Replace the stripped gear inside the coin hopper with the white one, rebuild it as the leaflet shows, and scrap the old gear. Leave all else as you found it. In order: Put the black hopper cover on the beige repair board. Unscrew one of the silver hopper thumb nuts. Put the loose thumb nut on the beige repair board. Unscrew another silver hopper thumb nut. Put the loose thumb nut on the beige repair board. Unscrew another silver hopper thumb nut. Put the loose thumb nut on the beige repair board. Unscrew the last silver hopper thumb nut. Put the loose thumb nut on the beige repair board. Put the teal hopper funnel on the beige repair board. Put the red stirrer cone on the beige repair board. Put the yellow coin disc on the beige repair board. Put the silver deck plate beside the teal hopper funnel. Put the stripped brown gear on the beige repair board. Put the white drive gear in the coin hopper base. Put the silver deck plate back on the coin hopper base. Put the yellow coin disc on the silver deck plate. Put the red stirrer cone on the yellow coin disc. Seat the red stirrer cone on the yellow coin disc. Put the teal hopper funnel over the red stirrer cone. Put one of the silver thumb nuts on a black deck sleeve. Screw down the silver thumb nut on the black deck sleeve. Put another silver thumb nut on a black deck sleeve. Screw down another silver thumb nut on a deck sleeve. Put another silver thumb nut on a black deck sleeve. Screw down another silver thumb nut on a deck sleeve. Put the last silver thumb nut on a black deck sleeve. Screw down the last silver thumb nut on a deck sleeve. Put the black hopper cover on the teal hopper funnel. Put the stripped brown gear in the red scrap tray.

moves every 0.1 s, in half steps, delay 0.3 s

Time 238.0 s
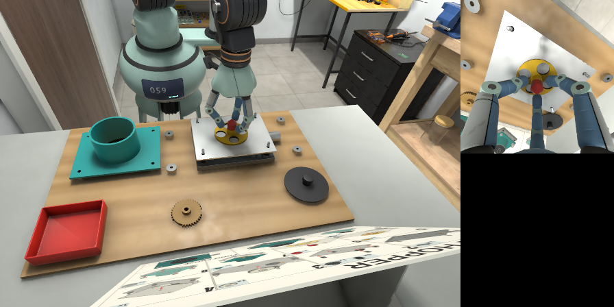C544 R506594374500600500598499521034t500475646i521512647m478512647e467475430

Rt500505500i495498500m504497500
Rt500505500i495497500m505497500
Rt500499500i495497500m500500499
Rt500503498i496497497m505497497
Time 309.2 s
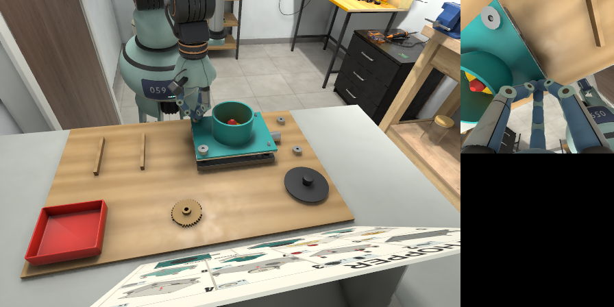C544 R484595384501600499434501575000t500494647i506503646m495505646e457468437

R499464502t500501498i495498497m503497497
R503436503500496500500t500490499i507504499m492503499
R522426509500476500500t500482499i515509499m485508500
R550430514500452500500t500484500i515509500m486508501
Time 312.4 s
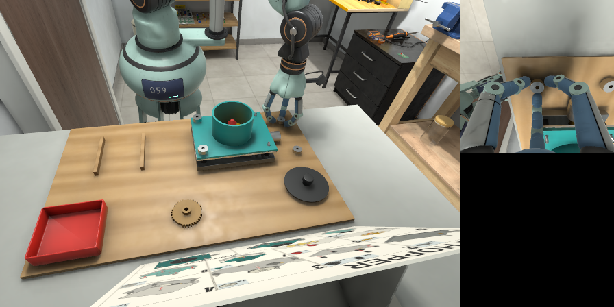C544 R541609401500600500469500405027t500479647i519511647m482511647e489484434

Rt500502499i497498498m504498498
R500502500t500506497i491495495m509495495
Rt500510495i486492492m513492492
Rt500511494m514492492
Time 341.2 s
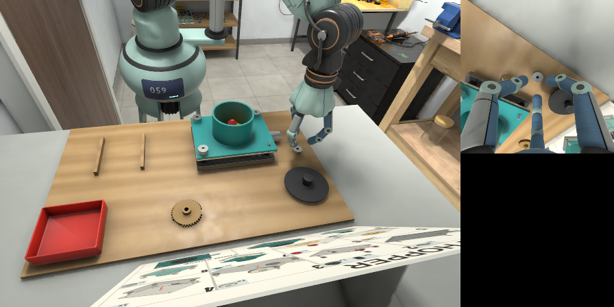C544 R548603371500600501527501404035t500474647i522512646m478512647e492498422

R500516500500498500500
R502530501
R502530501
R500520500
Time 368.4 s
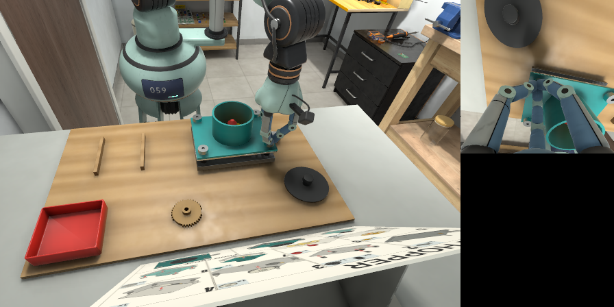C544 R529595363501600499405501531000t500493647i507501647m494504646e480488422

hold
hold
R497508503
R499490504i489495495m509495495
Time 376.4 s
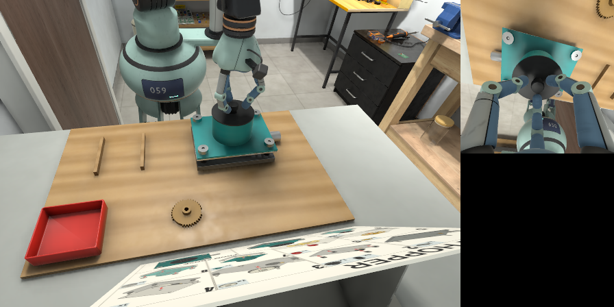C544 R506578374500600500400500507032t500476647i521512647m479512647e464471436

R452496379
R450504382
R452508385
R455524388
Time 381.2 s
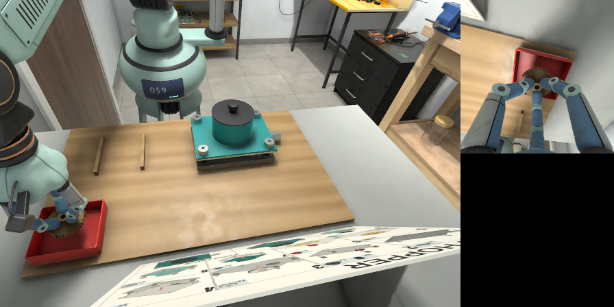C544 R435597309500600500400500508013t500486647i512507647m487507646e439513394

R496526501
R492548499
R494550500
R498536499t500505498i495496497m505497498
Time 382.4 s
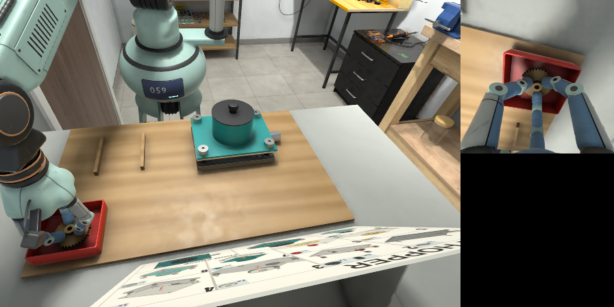C544 R434607309500600500400500508023t500480647i517510647m483509647e438517392

hold
R500470500t500489500i510506500m490506500
R499436502t500477500i520512500m480512500
R498402506t500468500i529516500m472517500
R497386516t500465499i532518499m468519499
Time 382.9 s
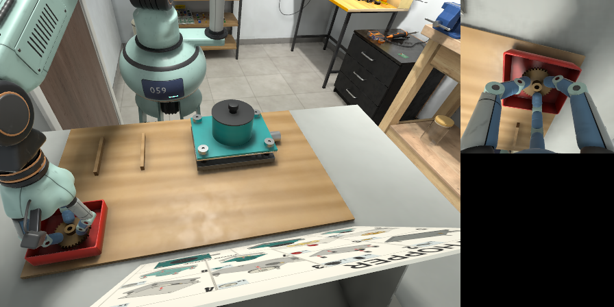C544 R434606309500600500400500508027t500478647i518511647m481511647e438517392

R491392541t500464499i534519499m467519499
R484408566t500473499i525515499m475514499
R484442575
R487476565502498501500
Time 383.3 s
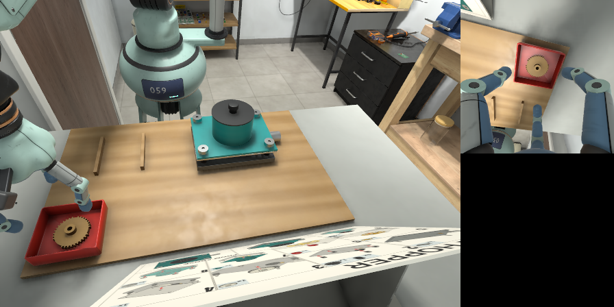C544 R433582313500600500400500508117t500432647i557533648m443533648e438503399

R492494535
hold
R499502502
hold
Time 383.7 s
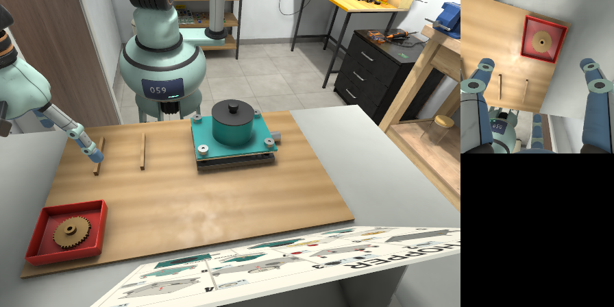C544 R430574326500600500400500507142t500418646i571541647m429541646e437489409

hold
hold
hold
hold
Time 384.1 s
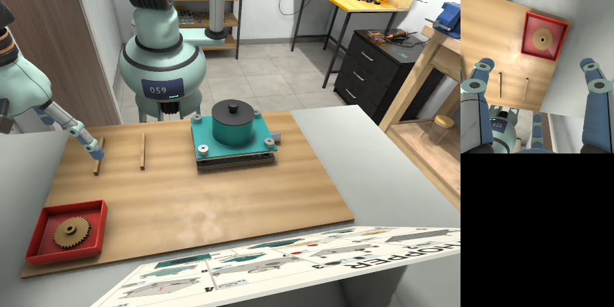C544 R430574326500600500400500507142t500417646i571541647m429541646e437488410

hold
hold
hold
hold
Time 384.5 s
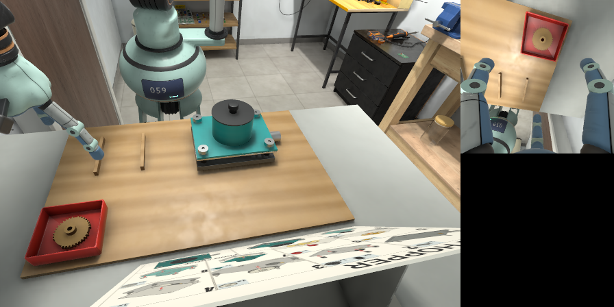C544 R430574326500600500400500507142t500417646i571541647m429541646e437488410

hold
hold
hold
hold
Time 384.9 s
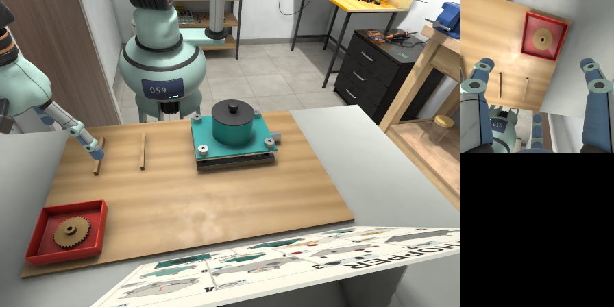C544 R430574326500600500400500507142t500417646i571541647m429541646e437488410

done
